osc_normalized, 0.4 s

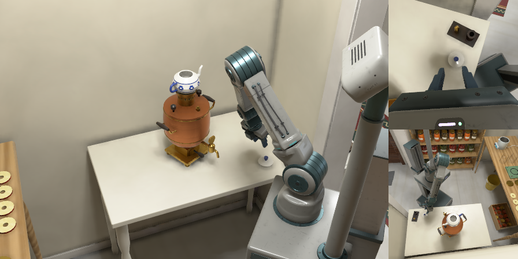R 283 -337 136, -18 -35 -92, -91 42 1, 40. Base. Camera -26 1106 1356, 30 -72 -62, -92 -38 0

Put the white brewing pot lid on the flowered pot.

[-0.093, -0.059, -0.245, -0.015, -0.002, 0.000, 0.28, 0.000, 0.000, 0.000]
